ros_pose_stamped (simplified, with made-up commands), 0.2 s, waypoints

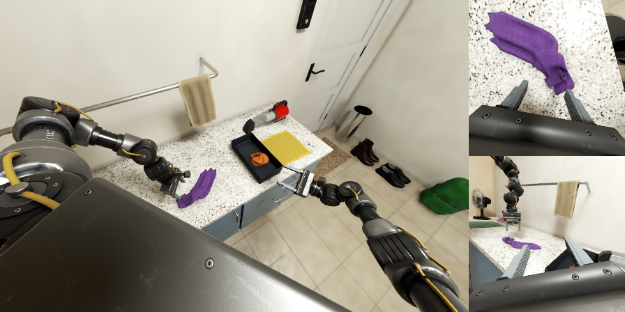R 539 -10 442, 0 100 9, 93 -3 38, 70. L 315 414 347, 13 -7 -99, -94 -31 -10, 72. Base. Head 25 52. Camera 118 32 1043, 56 26 -79, 42 -91 0
right_pose: {position: {x: 0.5388, y: -0.0100, z: 0.4425}, orientation: {x: -0.377, y: -0.561, z: -0.612, w: 0.411}}
right_gripper: {position: 0.0695}
left_pose: {position: {x: 0.3154, y: 0.4136, z: 0.3467}, orientation: {x: -0.808, y: 0.585, z: -0.071, w: 0.009}}
left_gripper: {position: 0.0719}
base: {forward: 0.0000, left: 0.0000, turn_left: 0.000}
head: {pan: 0.437, tilt: 0.908}

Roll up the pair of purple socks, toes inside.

right_pose: {position: {x: 0.5391, y: -0.0101, z: 0.4422}, orientation: {x: -0.377, y: -0.561, z: -0.612, w: 0.411}}
left_pose: {position: {x: 0.3147, y: 0.4114, z: 0.3407}, orientation: {x: -0.848, y: 0.526, z: -0.065, w: 0.004}}
head: {pan: 0.435, tilt: 0.908}
